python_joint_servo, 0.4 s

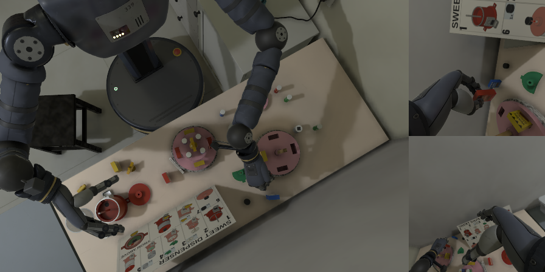R joints 37 47 3 125 65 -90 88, 517 -247 461, 30 79 -54, 87 -45 -18, 96, tips 15 -12 123, 21 106 124, 4 106 125, -13 107 122, -28 104 102. L joints 57 25 -69 84 15 -67 18, 675 131 157, 33 48 -81, -84 55 -2, 11, tips 15 -34 124, 23 -60 125, 6 -60 125, -10 -42 56, -22 -42 51. Torso joints 685. Camera 571 -38 1201, -11 7 -99, 53 85 0
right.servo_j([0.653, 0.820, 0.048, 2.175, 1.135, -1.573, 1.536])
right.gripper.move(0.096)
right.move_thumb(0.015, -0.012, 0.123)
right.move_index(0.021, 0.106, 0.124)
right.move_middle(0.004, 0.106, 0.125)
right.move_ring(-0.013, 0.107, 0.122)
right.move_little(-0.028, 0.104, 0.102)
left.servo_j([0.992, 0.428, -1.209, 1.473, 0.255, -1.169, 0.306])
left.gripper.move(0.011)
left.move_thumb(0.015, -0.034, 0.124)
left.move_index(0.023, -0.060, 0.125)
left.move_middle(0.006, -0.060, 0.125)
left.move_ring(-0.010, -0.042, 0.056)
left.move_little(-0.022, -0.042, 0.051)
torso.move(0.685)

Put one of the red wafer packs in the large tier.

right.servo_j([0.658, 0.821, 0.047, 2.173, 1.138, -1.576, 1.536])
left.servo_j([0.952, 0.427, -1.190, 1.274, 0.167, -1.125, 0.434])
left.gripper.move(0.000)
left.move_thumb(0.016, -0.043, 0.121)
left.move_index(0.023, -0.055, 0.123)
left.move_middle(0.006, -0.055, 0.123)
left.move_little(-0.021, -0.041, 0.052)
torso.move(0.684)
